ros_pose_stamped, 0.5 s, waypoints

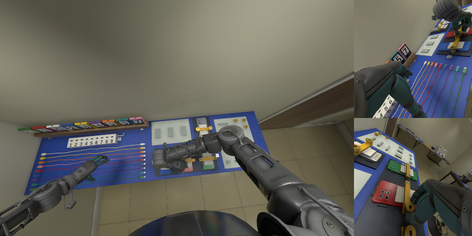R 216 -26 42, -2 0 -100, -42 -91 1, 32, tips 15 24 125, 21 73 126, 6 70 125, -10 40 66. L 250 415 155, -1 0 -100, -82 57 0, 96, tips 15 12 123, 21 -106 124, 4 -106 125, -13 -107 122. Base. Head -9 69. Camera 214 -8 864, 36 -5 -93, -15 -99 0
right_pose: {position: {x: 0.2159, y: -0.0255, z: 0.0416}, orientation: {x: 0.977, y: -0.213, z: -0.009, w: 0.001}}
right_gripper: {position: 0.0324}
right_thumb: {thumb_x: 0.0150, thumb_y: 0.0240, thumb_z: 0.1247}
right_index: {index_x: 0.0210, index_y: 0.0729, index_z: 0.1259}
right_middle: {middle_x: 0.0062, middle_y: 0.0698, middle_z: 0.1251}
right_ring: {ring_x: -0.0100, ring_y: 0.0399, ring_z: 0.0659}
left_pose: {position: {x: 0.2498, y: 0.4146, z: 0.1550}, orientation: {x: 0.465, y: -0.885, z: 0.000, w: 0.003}}
left_gripper: {position: 0.0960}
left_thumb: {thumb_x: 0.0150, thumb_y: 0.0120, thumb_z: 0.1231}
left_index: {index_x: 0.0211, index_y: -0.1057, index_z: 0.1242}
left_middle: {middle_x: 0.0040, middle_y: -0.1062, middle_z: 0.1253}
left_ring: {ring_x: -0.0125, ring_y: -0.1069, ring_z: 0.1215}
base: {forward: 0.0000, left: 0.0000, turn_left: 0.000}
head: {pan: -0.151, tilt: 1.199}

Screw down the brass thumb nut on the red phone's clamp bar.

right_pose: {position: {x: 0.2252, y: -0.0292, z: 0.0427}, orientation: {x: 0.952, y: -0.306, z: -0.002, w: -0.001}}
right_gripper: {position: 0.0130}
right_thumb: {thumb_x: 0.0150, thumb_y: 0.0255, thumb_z: 0.1248}
right_index: {index_x: 0.0236, index_y: 0.0643, index_z: 0.1251}
right_middle: {middle_x: 0.0062, middle_y: 0.0623, middle_z: 0.1252}
right_ring: {ring_x: -0.0100, ring_y: 0.0399, ring_z: 0.0666}
left_pose: {position: {x: 0.2521, y: 0.4142, z: 0.1554}, orientation: {x: 0.465, y: -0.885, z: 0.001, w: 0.003}}
base: {forward: 0.0000, left: -0.0001, turn_left: 0.000}
head: {pan: -0.153, tilt: 1.199}
